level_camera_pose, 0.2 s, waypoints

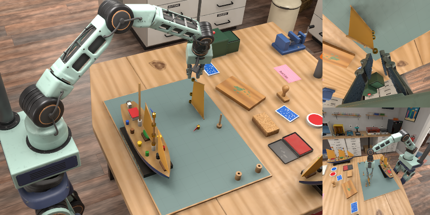R 166 1079 1347, -3 93 36, -100 -1 -6, 23. Base. Camera 1254, 2 69 73, 100 -3 0
R541770587497593536400499494023 B500500500

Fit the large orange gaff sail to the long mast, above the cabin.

R541773587
